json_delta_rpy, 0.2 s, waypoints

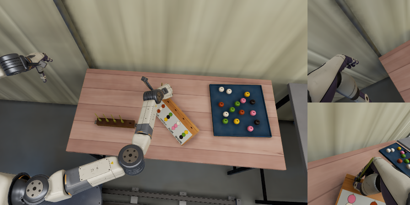R 604 -673 80, 28 16 -95, 53 -85 1, 0, tips 16 37 124, 17 52 126, 6 44 68, -10 41 60, -22 40 55. L 615 -108 306, 0 0 -100, -100 0 0, 96, tips 15 12 123, 21 -106 124, 4 -106 125, -13 -107 122, -28 -104 102. Base. Camera 56 -646 1151, 41 2 -91, 0 -100 -2

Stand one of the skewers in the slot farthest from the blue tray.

{"right": {"position": {"x": 0.1, "y": -1.0, "z": -7.0}, "rotation": {"roll": -0.6, "pitch": 0.4, "yaw": -0.5}, "thumb": {"thumb_x": 0.0, "thumb_y": 0.9, "thumb_z": 0.0}, "index": {"index_x": 0.0, "index_y": 0.7, "index_z": -0.1}, "middle": {"middle_x": 0.0, "middle_y": 0.0, "middle_z": -0.1}, "ring": {"ring_x": 0.7, "ring_y": 0.4, "ring_z": 0.7}, "little": {"little_x": 0.4, "little_y": -0.1, "little_z": -0.1}}, "left": {"position": {"x": 0.1, "y": -0.1, "z": -0.1}}, "base": {"forward": -0.2, "left": 0.2, "turn_left": 0.0}}
